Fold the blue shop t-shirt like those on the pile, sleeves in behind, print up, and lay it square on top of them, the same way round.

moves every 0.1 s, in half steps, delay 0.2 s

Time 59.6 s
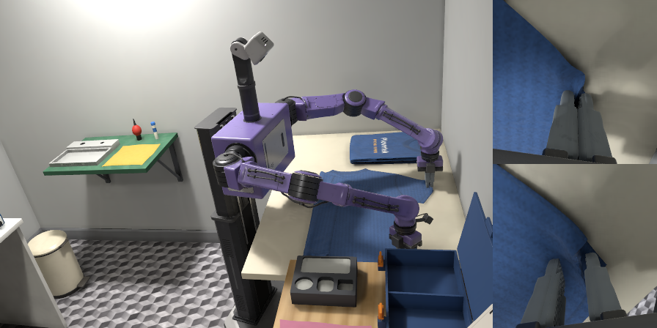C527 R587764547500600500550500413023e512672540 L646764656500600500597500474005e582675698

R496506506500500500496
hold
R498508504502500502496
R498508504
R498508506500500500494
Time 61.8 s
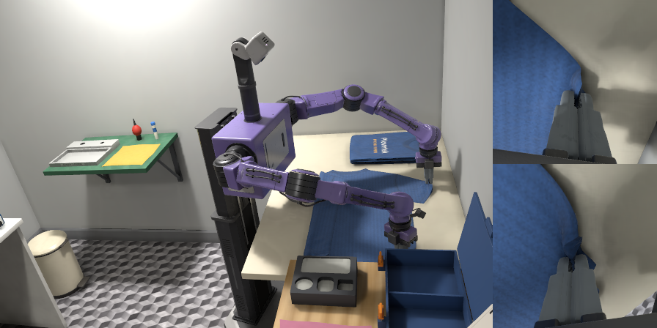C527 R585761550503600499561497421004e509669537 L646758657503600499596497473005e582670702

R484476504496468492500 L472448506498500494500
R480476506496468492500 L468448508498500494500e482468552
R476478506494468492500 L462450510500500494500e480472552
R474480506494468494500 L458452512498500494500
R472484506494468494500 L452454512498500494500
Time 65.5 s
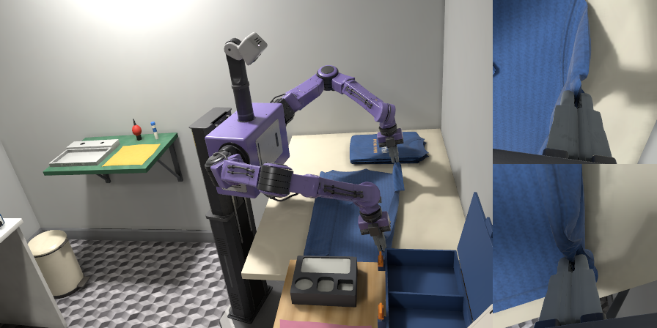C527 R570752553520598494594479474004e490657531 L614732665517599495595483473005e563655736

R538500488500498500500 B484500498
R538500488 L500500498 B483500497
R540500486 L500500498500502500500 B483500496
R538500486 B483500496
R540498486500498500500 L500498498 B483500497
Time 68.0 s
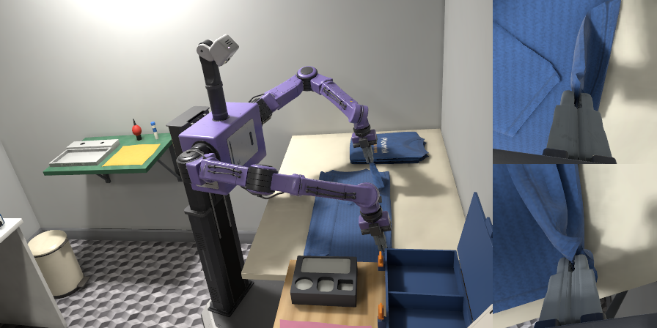C527 R570752554520598494594479474004e480671560 L590732672516598495593483469005e542655746

hold
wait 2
R494496500498496498500 L490502502500494498500
R488494500498492498500 L480504506498490496500
R484494500496488496500 L468506508498490494500
R482498504496484496500 L462508508498494494500
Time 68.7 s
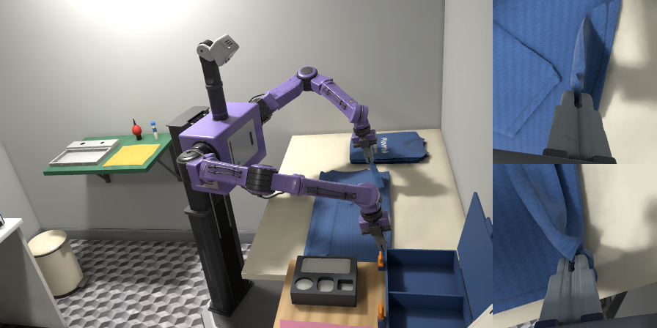C527 R570752554521598494594479475004e479671560 L590732672517598495594482470005e542655746

R480500506496480496500 L458510510498498492500
R480502506494478496500 L454516512498500492500
R480506504492476496500 L450520514498500492500
R478508506492476496500 L448524512498500490500
R478508506492474494500 L448528512498500490500
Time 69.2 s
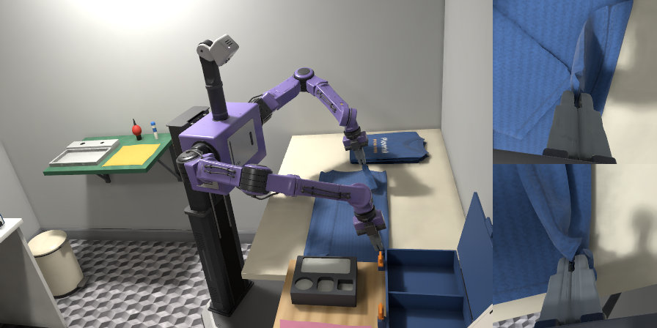C527 R567751555525597494596475488004e475667554 L582735675522597494594477474005e538658752

R478510506490474494500 L450532512498500490500
R478514506490472494500 L452536512498500490500
R480514504488472494500 L454540512498500488500
R482516504488472494500 L458542510496500488500
R484516504488472496500 L464542508496500488500
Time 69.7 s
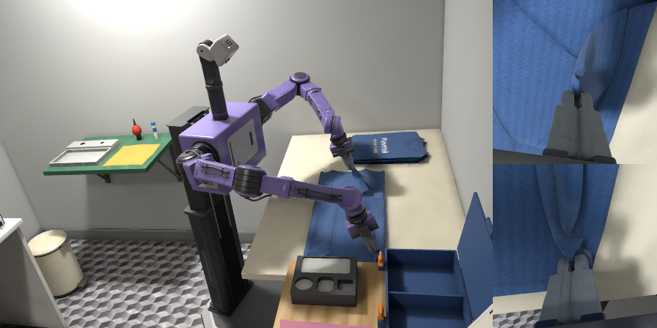C527 R562753556530595492595471510004e470665549 L571741677530595492592469475005e533665759

R486518504488472496500 L470542506496500490500
R488516502490474496500 L474542504498500490500
R492516502490476496500 L480542504498500490500
R494516500490478496500 L484540502498500490500
R494516502490480496500 L490536502498500492500
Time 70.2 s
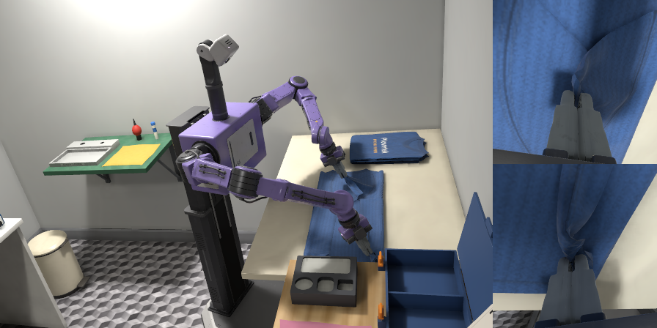C527 R558757557536593490589469533004e467665547 L563751679538592489589460476004e530670762

R496512500492482496500 L494532502498500492500
R498510502492486498500 L496526502
R498508500494488498500 L496522500498500496500
hold
L500506500
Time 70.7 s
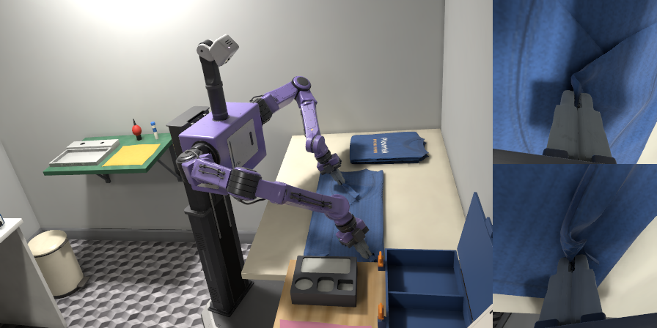C527 R557760557540591490583469547004e467665546 L560758680544589488586455477004e532670760

hold
hold
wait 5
R498502498500500504500 L494500502500500498500
R498502498500500510500 L488500504
R496502500502500512500 L482500504
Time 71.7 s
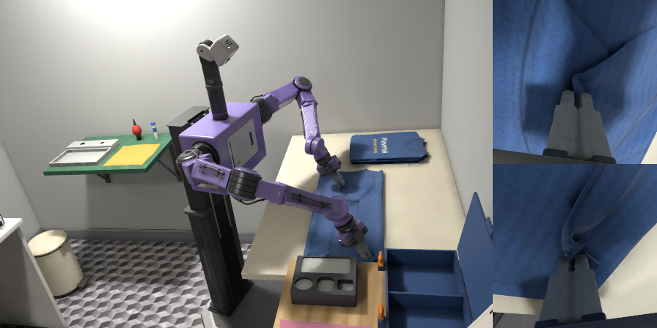C527 R557761557541591489581470551004e466665546 L560760680545588487585453477005e533670759

R496502500502498514504 L482500504502500500506
R498502498504500516500 L488502502504500508500
R498502498504500520506 L494502502504500516497
R500502498506500520500 L500500500506500522500
R500504502506500522506 L498500500506500524503e506494496
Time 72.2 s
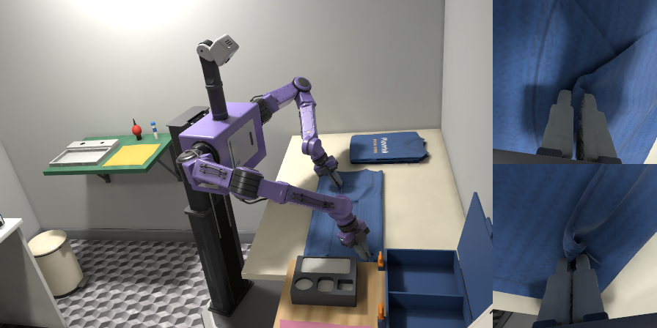C527 R556761557532594491583477551006e468666548 L557760681545589488586454476011e532670760

R498504500506500522500 L498500500506500524500
R496502500504500520500 L496500500506500522500
R488500494504500516500 L490502502504500520500
R478500490504500512500 L482502504504500518500
R472502486504500510500 L478502506504500518500
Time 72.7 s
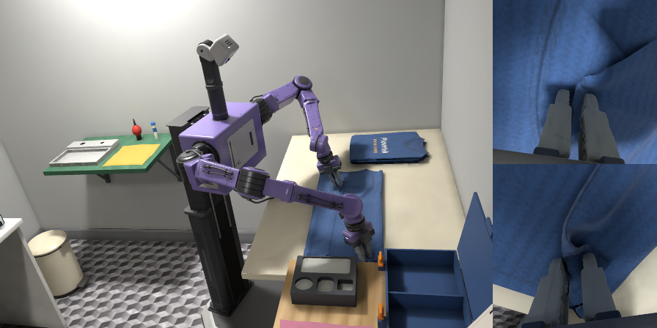C527 R556762557518598495586487550018e473669552 L557761681530595492592469475014e534668758

R470502484502500508500 L476502506506500516500
R470502484502500510500 L474502506504500516500
R470502484502500510500 L474502506504500516500
R470502484502500510500 L474502508504500516500
R468502484502500508500 L474502508504500516500
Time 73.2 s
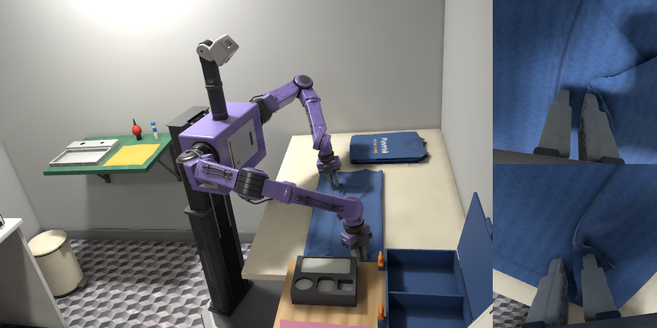C527 R551762554508600498587494550018e472669551 L552761682516599496595484474014e535667757

R468500484502500508500 L474502506504500516500
R470498486502502508505 L476500506504500516506
R476484494502510506500 L486486504504504512500
R484468504500520504513 L498468502502508506514
R486448512500530502500 L508450498500512502500
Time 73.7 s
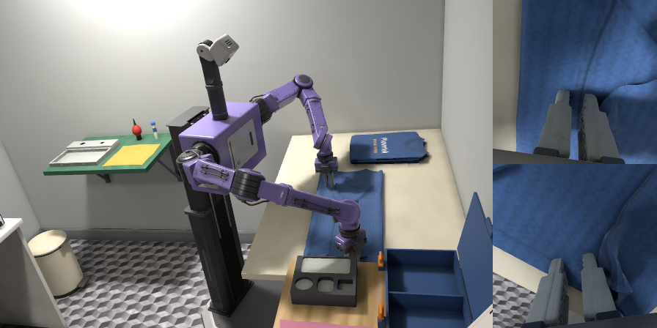C527 R544762551502600499587498549018e469667548 L547762683504600499596495474014e535667757

R486436516500536500508 L512440496500516500509
R484430518500540500500 L514434496500516500500
R484432518500542500505 L514434496500516500506
R486440516500536500500 L512440496500514500500
R488450514500530500500 L508452498502512500500
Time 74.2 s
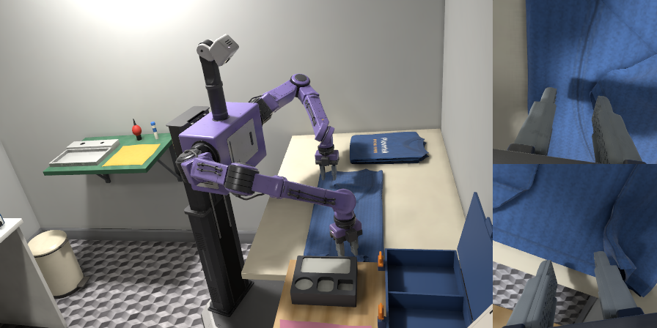C527 R540751553500600499596500529039e465659545 L548751683501600500594499465038e532666760

R494468508500518500500 L506470498502508500500
hold
hold
hold
hold
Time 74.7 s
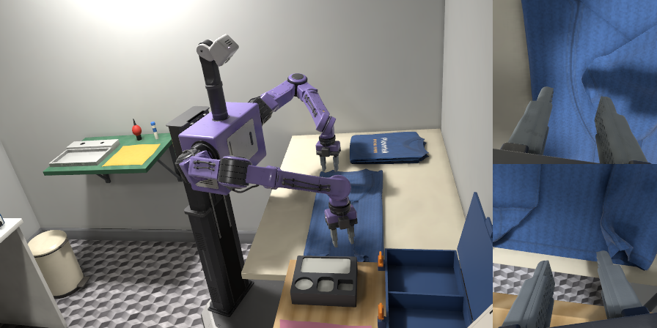C527 R538741555500600499600500509044e461653545 L549741683501600500590500457044e530666762

R496500502500508500500 L506500496500504500500
R492502504500516500500 L514500490500506500500
R488504504500522500500e494492498 L520502484500510500500
R486504504502524500500e494492498 L524502480500510500500
R484504504502526500500 L526502478500512500500
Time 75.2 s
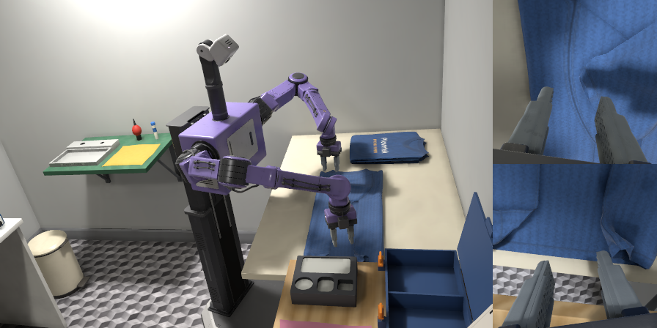C527 R537742556500600499600500504044e461653544 L550742682500600500590500455044e532664760

R484504506500530500500 L530500476498512500500
R482502506500532500500 L532500476498512500500
R482504506500534500500 L534502474498514500500
R480504508500536500500 L534502472500516500500
R480506508500538500500 L536502470500516500500
